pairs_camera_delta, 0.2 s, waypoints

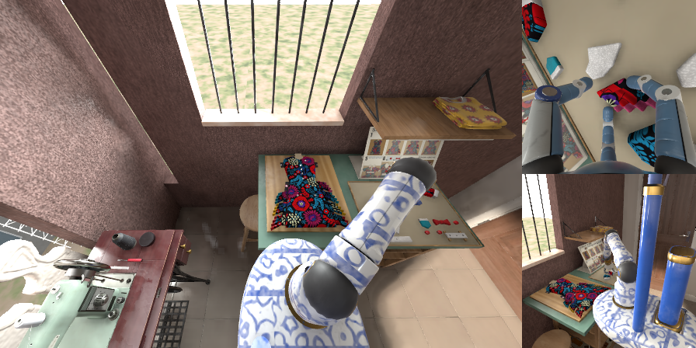R 683 143 903, 52 42 75, -79 56 24, 57, tips 0 -36 147, 33 18 147, -33 17 147. Base. Head 0 52. Camera 829, 0 -62 -78

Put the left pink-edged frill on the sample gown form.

position x=+0 y=+0 z=+0 grip=-4 thumb thumb_x=+0 thumb_y=+0 thumb_z=-1 index index_x=-3 index_y=-1 index_z=-1 middle middle_x=+3 middle_y=+0 middle_z=-1 | base forward=+0 left=+0 turn_left=+0.0 | head pan=+0.1 tilt=+0.0
